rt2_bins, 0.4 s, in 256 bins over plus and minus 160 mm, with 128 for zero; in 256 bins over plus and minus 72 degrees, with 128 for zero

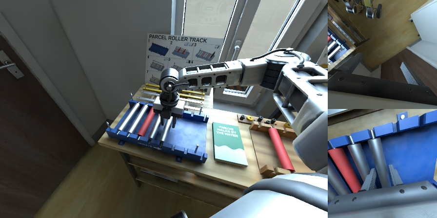R 418 -181 43, 0 0 -100, -64 -77 0, 37. L 360 329 340, 0 0 -100, 0 100 0, 110. Base. Head -23 44. Camera 116 -32 449, 67 -28 -69, -39 -92 0

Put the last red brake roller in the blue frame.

0 122 118 179 128 128 128 169 128 128 128 128 128 128 0 128 128 128 128 128
